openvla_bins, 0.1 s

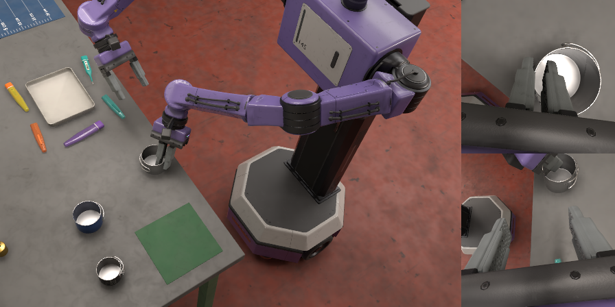R -274 -181 1365, 43 84 32, -72 53 -45, 70. L -190 25 1385, -28 85 44, -91 -38 15, 14. Camera 1214, 9 -55 -83

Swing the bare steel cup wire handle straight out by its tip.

128 128 128 128 128 128 190 128 128 128 128 128 128 0
